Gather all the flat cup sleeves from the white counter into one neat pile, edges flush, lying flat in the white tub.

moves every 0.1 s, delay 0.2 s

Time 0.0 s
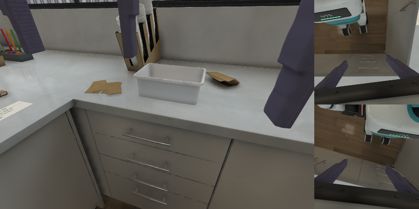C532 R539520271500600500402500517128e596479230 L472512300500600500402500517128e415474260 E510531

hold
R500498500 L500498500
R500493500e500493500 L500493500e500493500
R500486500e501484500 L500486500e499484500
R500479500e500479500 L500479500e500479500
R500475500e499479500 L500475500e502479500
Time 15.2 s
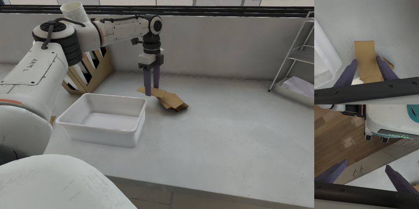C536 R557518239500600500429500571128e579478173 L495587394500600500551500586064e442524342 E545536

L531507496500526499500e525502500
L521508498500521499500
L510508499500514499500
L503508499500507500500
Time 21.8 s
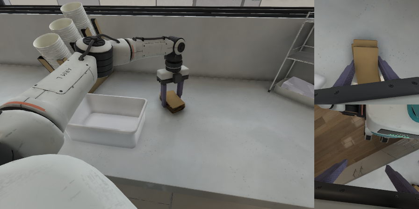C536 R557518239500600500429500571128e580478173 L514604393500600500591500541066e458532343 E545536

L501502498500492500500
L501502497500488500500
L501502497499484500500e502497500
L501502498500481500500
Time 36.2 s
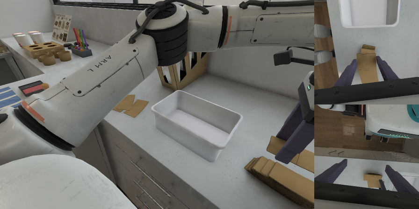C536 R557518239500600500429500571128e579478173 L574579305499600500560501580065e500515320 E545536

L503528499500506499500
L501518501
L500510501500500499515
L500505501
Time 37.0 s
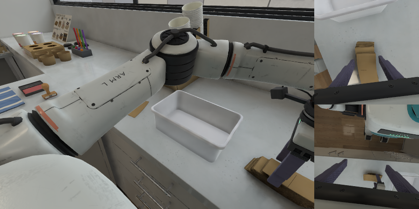C536 R557518239500600500429500571128e580478173 L578596304500600500571500570080e505524320 E545536

hold
L500494500500499500500
L498487501500497500500
L494478505500492500500
L487471510500486500500e486481506
L476469519500481500500e476478513
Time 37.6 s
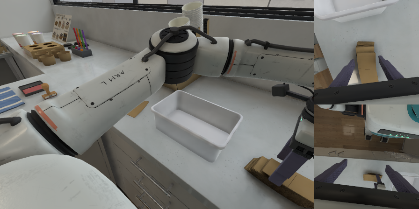C536 R557518239500600500429500571128e580478173 L578593304500600500570500572080e504523320 E545536

L466470527500477500500e466480519
L459475532500475501500
L456480535500475501500
L454484536499476501500
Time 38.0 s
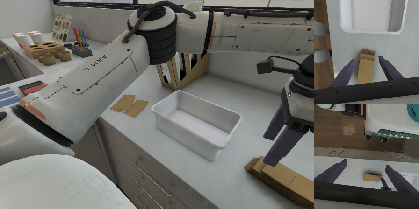C536 R557518239500600500429500571128e580478173 L568580312501600500547500588080e493515326 E545536

L453488536499477501500e453494516
L453491537500477501500e453495512
L453492537500477501500e454499510
L453494537500478501500e456503508
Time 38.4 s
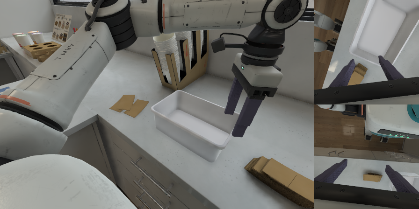C536 R557518239500600500429500571128e580478173 L547572328500600500511500599080e473511335 E545536

L453497537500478501500e457505505
L452498537500478501500e459507503
L452499538500478501500e461508501
L453501537500478501500e464509499
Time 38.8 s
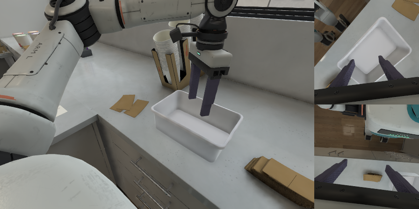C536 R557518239500600500429500571128e580478173 L526569344501600500476501597080e452512338 E545536

L453503537501478501500e466511498
L453504537501478501500e469512497
L453506537500477501500e474512497
L453508537500477501500e476512496
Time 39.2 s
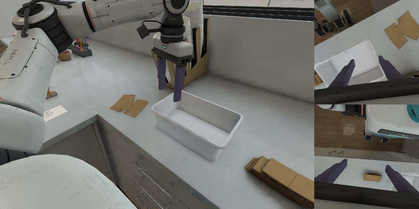C536 R557518239500600500429500571128e580478173 L505570361501600500444501583080e435516338 E545536

L454511537500477501500e480511496
L455514536501477501500e482512496
L455517535501476501500e485512497
L457522533501475500500e488511498
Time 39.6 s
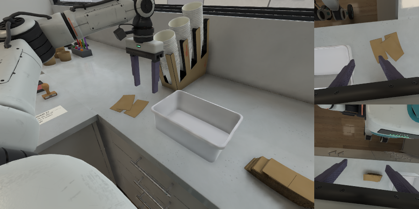C536 R557518239500600500429500571128e580478173 L484573378500600499419501558080e424522337 E545536

L462527530501476500500
L472529523501479501500
L482529515501483501500
L492523507501490500500
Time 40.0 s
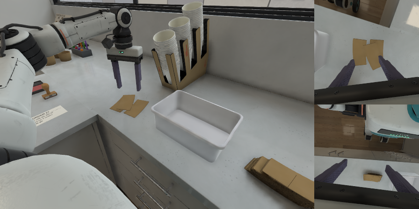C536 R557518239500600500429500571128e580478173 L465583392500600499403501524080e418527335 E545536

L498516502500495500500
L500508500
hold
hold
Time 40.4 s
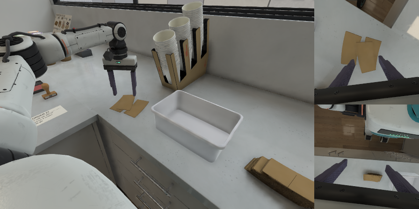C536 R557518239500600500429500571128e580478173 L460594396500600499400500506080e417531336 E545536

hold
hold
L501505501
L501512501
L501517501
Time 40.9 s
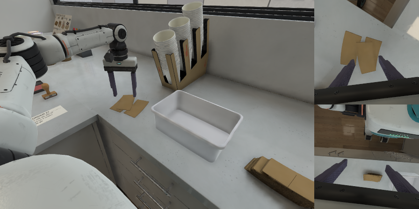C536 R557518239500600500429500571128e580478173 L460594396500600499400500505080e417531336 E545536

L500520501
L500516500
L500510500
L500505500
